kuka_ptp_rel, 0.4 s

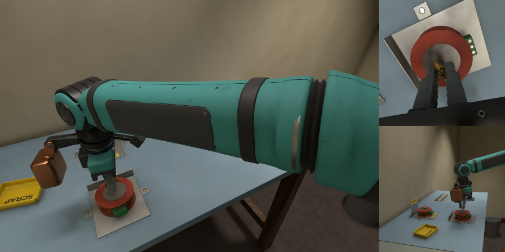R joints -30 -4 106 0 77 -49, 543 275 82, 0 0 -100, -98 20 0, 12. Camera 146 277 506, 71 -40 -58, -49 -87 0

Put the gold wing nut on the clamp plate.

PTP_REL {A1 0.02, A2 0.18, A3 1.29, A4 0.01, A5 -1.45, A6 -0.03}
GRIP(7.0)
